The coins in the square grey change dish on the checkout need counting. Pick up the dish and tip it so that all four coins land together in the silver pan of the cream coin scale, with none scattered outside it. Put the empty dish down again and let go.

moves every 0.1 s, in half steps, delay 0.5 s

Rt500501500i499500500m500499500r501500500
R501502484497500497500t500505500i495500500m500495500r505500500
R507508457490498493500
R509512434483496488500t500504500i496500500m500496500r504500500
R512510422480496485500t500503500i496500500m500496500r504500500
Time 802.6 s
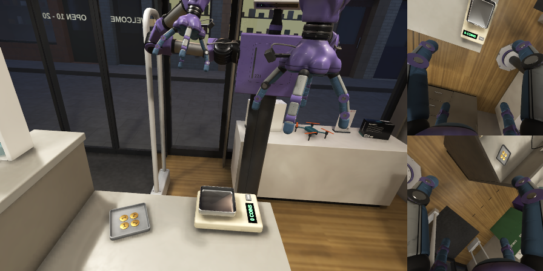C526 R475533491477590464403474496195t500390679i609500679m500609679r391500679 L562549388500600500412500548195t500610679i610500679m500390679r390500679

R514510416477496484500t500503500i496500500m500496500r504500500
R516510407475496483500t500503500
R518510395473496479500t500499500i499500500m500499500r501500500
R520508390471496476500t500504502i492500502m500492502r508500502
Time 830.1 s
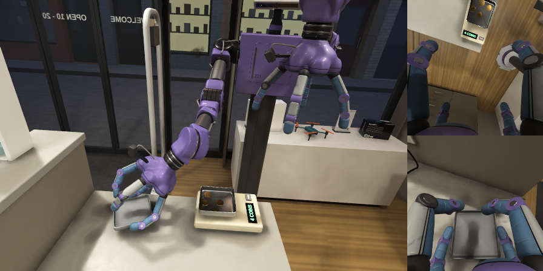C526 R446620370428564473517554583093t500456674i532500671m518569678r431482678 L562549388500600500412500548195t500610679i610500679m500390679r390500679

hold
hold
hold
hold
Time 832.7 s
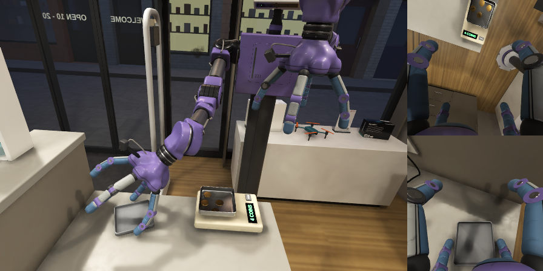C526 R441613369428564472516554582189t500399679i602500679m493607678r393509678 L562549388500600500412500548195t500610679i610500679m500390679r390500679

R513476518
R510486513
R507492506
hold
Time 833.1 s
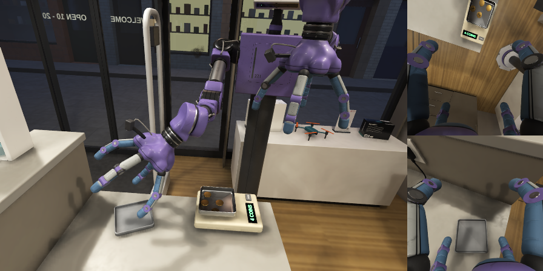C526 R445600374428564472516555582186t500397679i603500679m499603679r397500679 L562549388500600500412500548195t500610679i610500679m500390679r390500679

R500500500
hold
hold
hold
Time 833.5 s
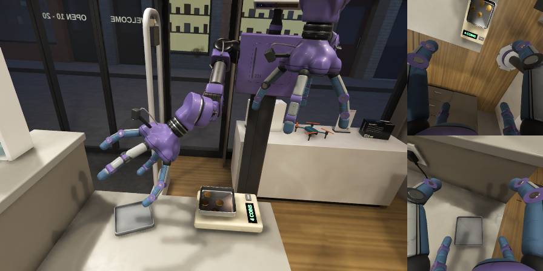C526 R448595377428563472516554582186t500397679i603500679m500603679r397500679 L562549388500600500412500548195t500610679i610500679m500390679r390500679

hold
hold
hold
hold
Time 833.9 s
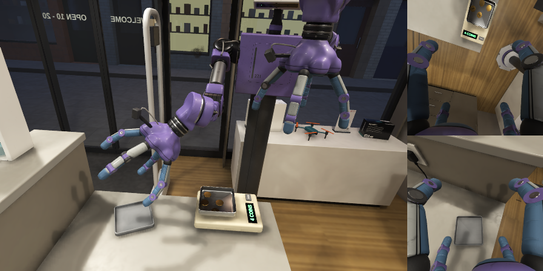C526 R448595377428563472516554582186t500397679i603500679m500603679r397500679 L562549388500600500412500548195t500610679i610500679m500390679r390500679

hold
hold
hold
hold
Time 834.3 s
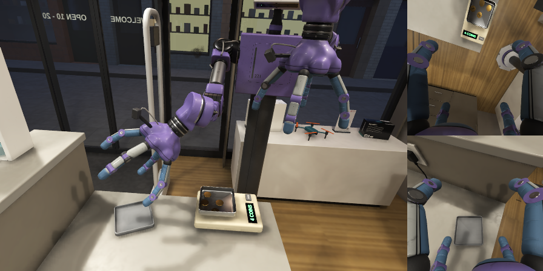C526 R448595377428563472516554582186t500397679i603500679m500603679r397500679 L562549388500600500412500548195t500610679i610500679m500390679r390500679

done
